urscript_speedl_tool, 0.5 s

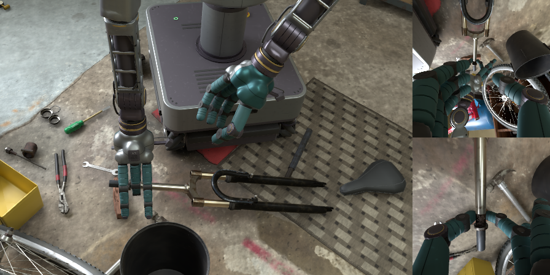R -148 1277 858, 2 97 -24, 11 -24 -97, 16, tips 0 -25 232, 37 138 227, 0 19 234, -37 124 232. L 97 991 883, -48 86 -17, 17 -10 -98, 56, tips 0 44 232, 37 -40 235, 0 -41 234, -37 -41 234. Camera 1402, 5 76 65, 100 -7 0

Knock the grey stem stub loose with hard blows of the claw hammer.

speedl(in_tool([0.028, 0.043, -0.137, 0.05, 0.00, -0.06]), a=5) # right
rq_move(255) # right
set_thumb([0.000, 0.000, 0.000]) # right
set_index([0.000, 0.000, 0.000]) # right
set_middle([0.000, 0.000, 0.000]) # right
set_ring([0.000, 0.000, 0.000]) # right
speedl(in_tool([0.000, 0.000, 0.000, 0.00, 0.00, 0.00]), a=5) # left
rq_move(184) # left
set_thumb([0.000, 0.000, 0.000]) # left
set_index([0.000, 0.000, 0.000]) # left
set_middle([0.000, 0.000, 0.000]) # left
set_ring([0.000, 0.000, 0.000]) # left
